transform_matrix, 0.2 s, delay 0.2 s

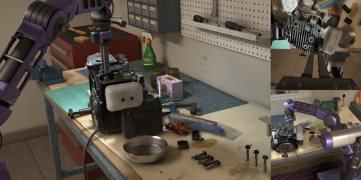R 504 360 263, -1 0 -100, -1 -100 0, 12. Camera 34 -1009 663, 37 87 -32, 91 -41 -7
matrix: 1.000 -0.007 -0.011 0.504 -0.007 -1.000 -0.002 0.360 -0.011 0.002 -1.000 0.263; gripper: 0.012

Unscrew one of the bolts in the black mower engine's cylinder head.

matrix: 0.878 -0.478 -0.010 0.504 -0.478 -0.879 0.004 0.360 -0.011 0.001 -1.000 0.264; gripper: 0.027
